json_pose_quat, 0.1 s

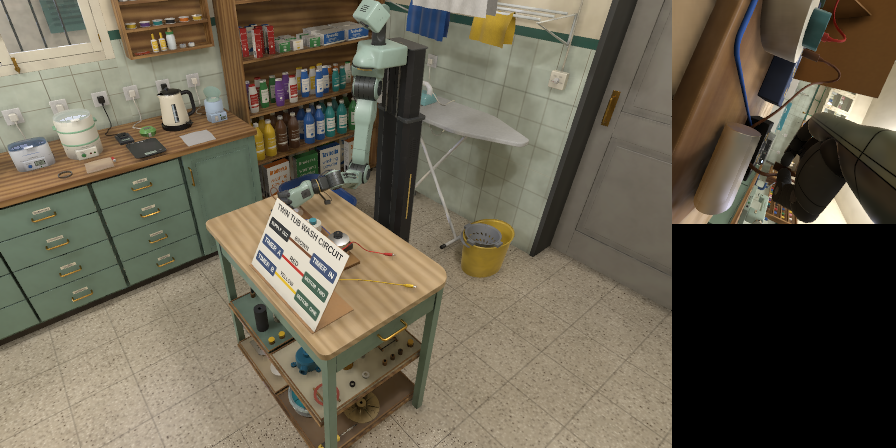R 629 185 93, 64 -71 -28, 75 66 5, 0, tips 22 42 129, 25 66 132, 8 54 75, -14 53 67. Base. Camera 1125 1675 1077, -38 -72 -58, -88 47 -1
{"arm": {"position": [0.629, 0.185, 0.093], "rotation": [0.554, 0.343, 0.723, -0.232], "gripper": 0.000, "thumb": [0.022, 0.042, 0.129], "index": [0.025, 0.066, 0.132], "middle": [0.008, 0.054, 0.075], "ring": [-0.014, 0.053, 0.067]}, "base": [0.000, 0.000, 0.000]}

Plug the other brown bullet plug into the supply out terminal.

{"arm": {"position": [0.629, 0.185, 0.086], "rotation": [0.554, 0.342, 0.723, -0.232], "thumb": [0.023, 0.053, 0.124], "index": [0.027, 0.055, 0.126], "ring": [-0.014, 0.053, 0.066]}}
